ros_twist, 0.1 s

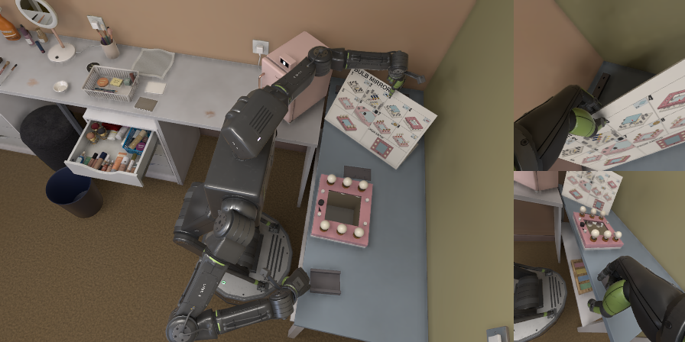R 237 -243 120, -18 20 -96, 65 76 3, 26, tips 15 18 124, 15 75 126, 6 43 74, -10 40 66, -21 39 59. L 532 588 249, -10 -16 -98, -48 -86 19, 0, tips 14 -41 123, 24 -52 125, 5 -53 125, -10 -44 56, -22 -41 51. Base. Camera 182 -566 1441, -10 48 -87, 98 21 0

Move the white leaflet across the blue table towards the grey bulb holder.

right_twist: {linear: {x: 0.000, y: 0.000, z: 0.000}, angular: {x: 0.00, y: 0.00, z: 0.00}}
right_gripper: {position: 0.026}
right_thumb: {thumb_x: 0.000, thumb_y: 0.000, thumb_z: 0.000}
right_index: {index_x: 0.000, index_y: 0.000, index_z: 0.000}
right_middle: {middle_x: 0.000, middle_y: 0.000, middle_z: 0.000}
right_ring: {ring_x: 0.000, ring_y: 0.000, ring_z: 0.000}
right_little: {little_x: 0.000, little_y: 0.000, little_z: 0.000}
left_twist: {linear: {x: -0.001, y: 0.003, z: -0.005}, angular: {x: 0.00, y: 0.00, z: 0.00}}
left_gripper: {position: 0.000}
left_thumb: {thumb_x: 0.000, thumb_y: 0.000, thumb_z: 0.000}
left_index: {index_x: 0.000, index_y: 0.000, index_z: 0.000}
left_middle: {middle_x: 0.000, middle_y: 0.000, middle_z: 0.000}
left_ring: {ring_x: 0.000, ring_y: 0.000, ring_z: 0.000}
left_little: {little_x: 0.000, little_y: 0.000, little_z: 0.000}
cmd_vel: {linear: {x: 0.000, y: 0.000}, angular: {z: 0.00}}
